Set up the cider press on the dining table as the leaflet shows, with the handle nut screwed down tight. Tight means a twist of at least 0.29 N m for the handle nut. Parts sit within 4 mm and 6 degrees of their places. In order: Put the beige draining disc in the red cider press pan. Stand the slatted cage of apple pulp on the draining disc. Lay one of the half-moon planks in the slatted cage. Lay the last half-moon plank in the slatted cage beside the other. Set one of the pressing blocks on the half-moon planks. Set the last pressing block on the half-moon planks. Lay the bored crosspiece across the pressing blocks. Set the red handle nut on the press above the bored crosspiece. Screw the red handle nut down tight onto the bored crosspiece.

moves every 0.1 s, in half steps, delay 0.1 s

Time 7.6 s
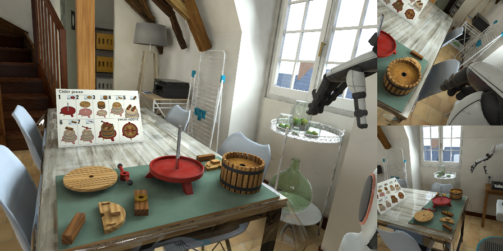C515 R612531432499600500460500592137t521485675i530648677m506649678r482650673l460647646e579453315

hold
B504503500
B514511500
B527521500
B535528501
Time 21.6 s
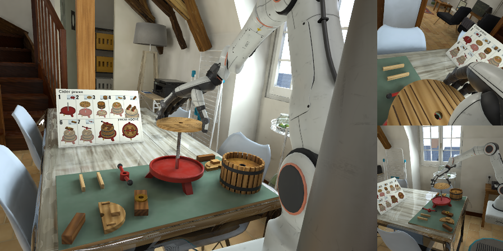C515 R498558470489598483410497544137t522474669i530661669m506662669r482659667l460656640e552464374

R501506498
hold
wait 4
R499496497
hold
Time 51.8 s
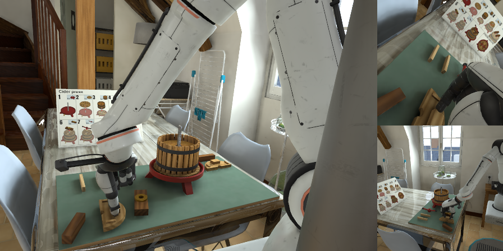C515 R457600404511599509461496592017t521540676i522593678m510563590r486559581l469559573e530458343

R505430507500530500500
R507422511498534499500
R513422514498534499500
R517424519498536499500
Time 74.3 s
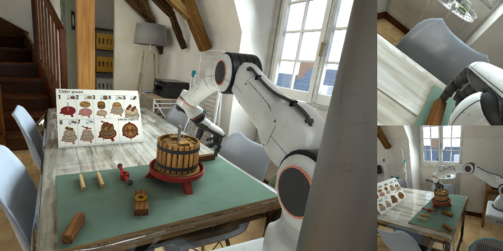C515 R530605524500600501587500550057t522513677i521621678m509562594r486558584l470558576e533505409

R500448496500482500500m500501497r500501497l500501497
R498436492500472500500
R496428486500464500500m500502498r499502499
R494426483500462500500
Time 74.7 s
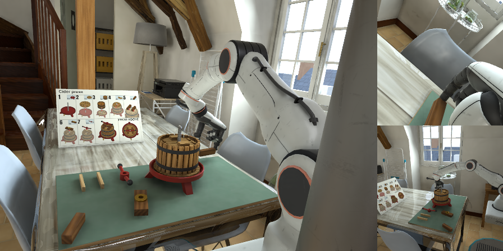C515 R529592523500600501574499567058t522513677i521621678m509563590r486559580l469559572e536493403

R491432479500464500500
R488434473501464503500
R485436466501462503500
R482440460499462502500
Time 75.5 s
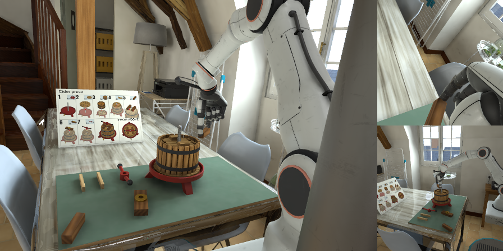C515 R522569509500600501530499595058t522513677i521621678m509564589r485560580l469559572e544468379

R472468440499462502500
R472472440498462503500
R470474439498462503500
R471476438496464502500
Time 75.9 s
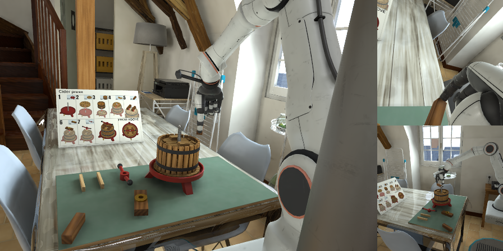C515 R515561494500600502498498600058t522513677i521621678m509564589r485560580l469559572e548461367

R471480438496464502500
R470482439498462503500t500519498r500501499
R470486439498462503500
R470494439496464502500
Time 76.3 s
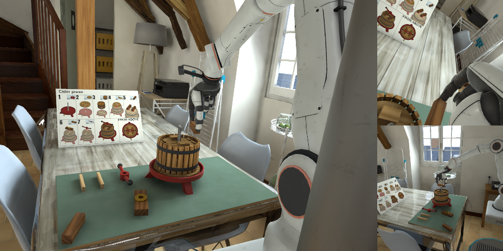C515 R510558483500600502474498596058t521513677i521621678m509564589r486561580l469559572e551457357

R476506449496470502500
R486518469496476502500
R494520483496484502500
hold
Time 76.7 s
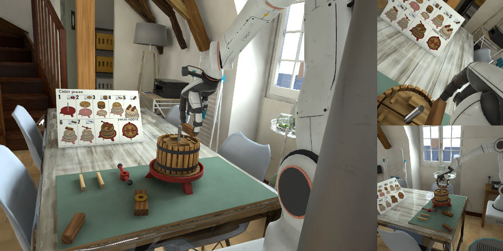C515 R506560474500600501454499589058t521514676i521621678m509564589r486561580l469559572e551456354

hold
hold
R498510496501500498500
R496520495502498497500
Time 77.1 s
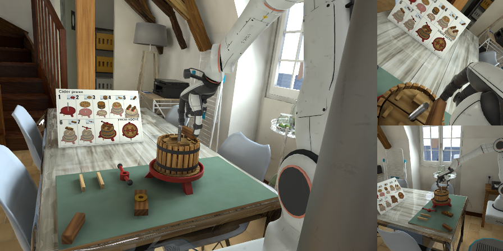C515 R505561473499600500453500588058t521514676i521621678m509564589r486561580l469559572e551456355

R496522495
R496518495
R498516496
R501516498
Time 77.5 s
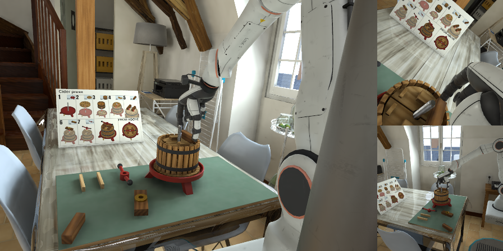C515 R504566472500600500452500588058t521514676i521621678m509564589r486561580l469559572e551457356

hold
hold
R501500498
hold
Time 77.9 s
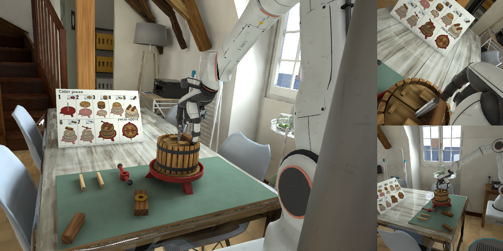C515 R504568473500600501452500588061t521511676i521623678m509564589r486561580l469559572e550457357

Rt500514500i501486500
Rt500505500i500495500
Rt500499500i500501500
Rt500499500i500501500
Rt500499500i500502500
Rt500498500i500502500
Rt500493500i500505500m500499502r500499502l500499502
Rt500492500i500505500m500499508r500496505
Rt501493500i501502500m500497510r500497509l501498507
Rt501496500m500499510r500499506l501499505
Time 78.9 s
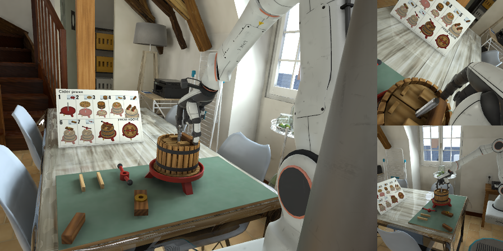C515 R504568473500600500452500588070t521504677i521628678m509562597r486557585l469557576e550457357

R501496498t501498500m500500507r500500503l502497505
R501480498t500501500m500501505r500500503l501498504
R497462494503502499500t500503500l501499504
R482458476502504497500r500500503
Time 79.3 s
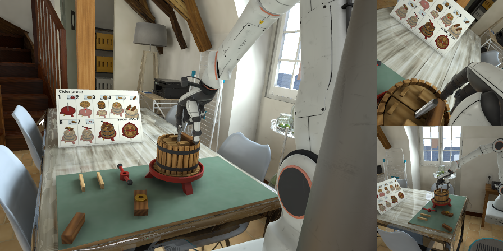C515 R504564472501600501453499588070t521503677i522627678m509562605r486557591l470555582e551456355

R462468453503506495500r500500503l500500502
R449486436505510491500
R442500428503510490500m500500501
R439510424503510490500l500501501
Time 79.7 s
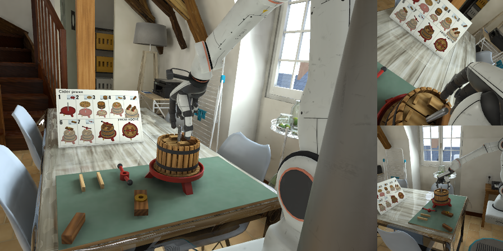C515 R495561460506600504459499591069t522505677i522627678m509562605r486557593l470555584e551454345

R439516424502510492500
R436520422502510492500
R434520421501510489500
R433522419501510489500
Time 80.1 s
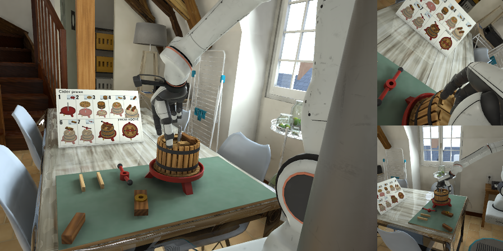C515 R482564443513599506466499594069t522505677i522627678m509562606r486557594l469556585e550454340

R433522419501510489500
R433522419500512491500
R433522419500512491500
R433524419499510490500
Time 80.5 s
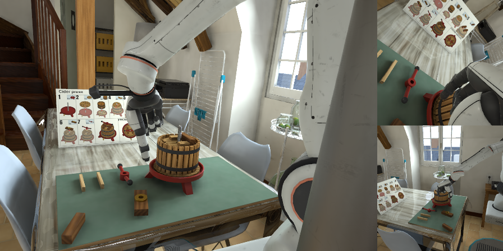C515 R466569423522597508475498597069t522505677i522627678m509562606r486557594l469556585e544455341

R432524418499510490500
R434524421499510490500
R433524419499512490500
R435528420497512489500
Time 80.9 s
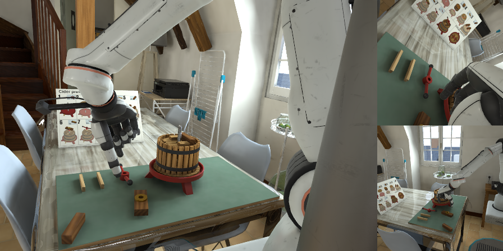C515 R454574407528596508482497598069t522505677i522627678m509562606r486557594l469556585e530458342

R436532422497510489500
R440540427497510489500
R444546432499510490500
R454554444498510492500
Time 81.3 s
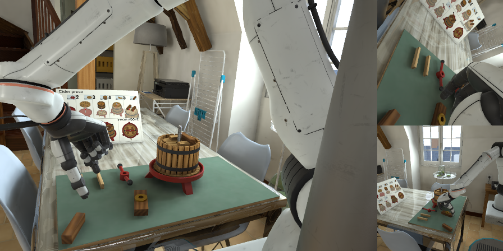C515 R441582391537593506490498599069t522505677i522627678m509562606r486557594l469556585e512466340

R469554462497508494500
R483548477496506495500
R493540489498504496500
R498526496
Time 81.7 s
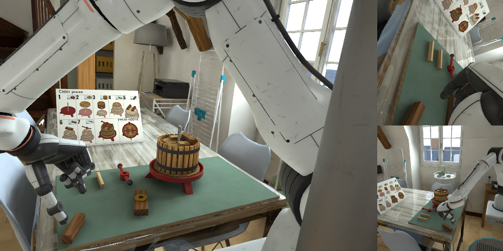C515 R436592385541591503495499600069t522505677i522627678m509562606r486557594l469556585e501473339

hold
hold
hold
R503498499500502500500
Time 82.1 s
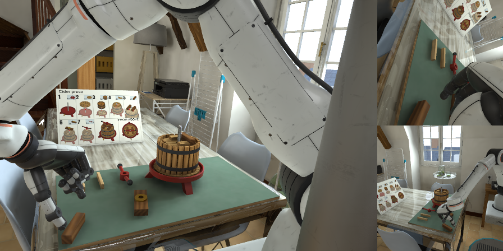C515 R436594385541591503495499600069t522505677i522627678m509562606r486557594l469556585e501474339

R503502499
R502516501
R503528502
R505536503
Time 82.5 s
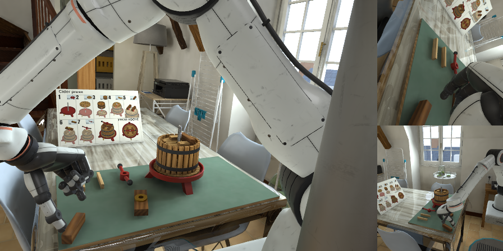C515 R437598385542591503496499600069t522505677i522627678m509562606r486557594l469556585e499476340

R503538502
R502532501
R503524499
R503510499
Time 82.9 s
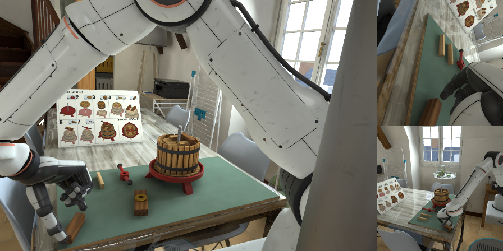C515 R437604385542591503496499600069t522505677i522627678m509562606r486557594l469556585e496479340

R503502499
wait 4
R502498501
R503498502
hold
hold
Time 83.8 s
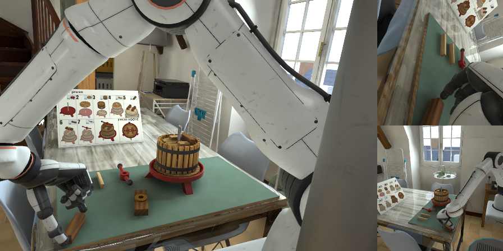C515 R437605385542591503496499600069t522505677i522627678m509562606r486557594l469556585e496479340

Rt500501500i500499500
Rt500506500i500495500
hold
Rt500505500i500495500
Rt500505500i500495500
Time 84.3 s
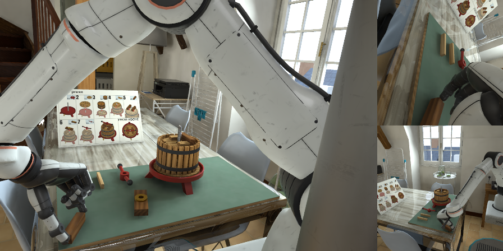C515 R437605385542591503496499600060t522511676i522622678m509562606r486557594l469556585e496479340

Ri500495500
Rt500504500m500500499l501500499
Rt500511500i500489500m500500496r500500496l501500496
Rt501518499i501482499m500499495
Rm500500495r500500496l501501496
Rt500520499i501481499m500500495r500500496l501501496
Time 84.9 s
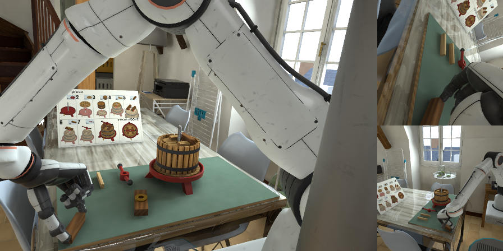C515 R437605385542591503496499600057t522512676i521620678m509562600r486557589l470556581e496479340

Rm500500496r500500496
Rm500500496r500501496l500501497
Rt501519499m500500496r500501496l500501497
R502486501m500500496r500501496l500501497
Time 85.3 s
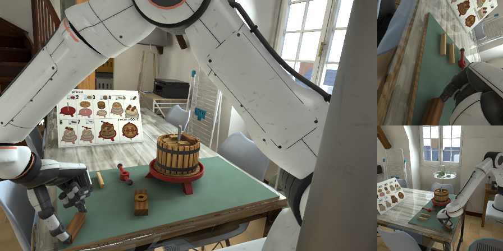C515 R437605385542591503496499600057t521512677i521620678m509562595r486558584l470558576e496479340

R502468501500498500500m500500496r499501496l500501497
R508448509500496500500
R519436520500494500500m500501497r499502498l500501498
R529432537500490500500
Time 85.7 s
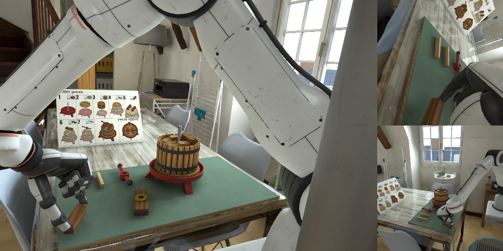C515 R438595388541591504493499600058t521512677i521620678m509562590r486559580l469559573e502473340

R540434555500488500500
R549438567501488498500
R554446572501490498500
R558452576500488500500
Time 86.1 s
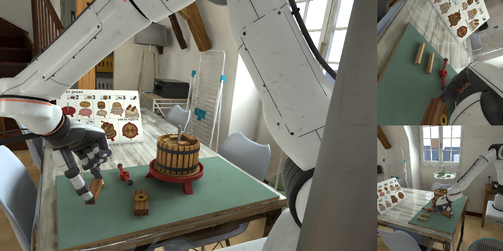C515 R449581404541591507483500599058t521512677i521620678m509563589r485560580l469559572e515465343

R559458579500488500500
R559460579503488499500
R559462579503488499500
R560462580503488499500
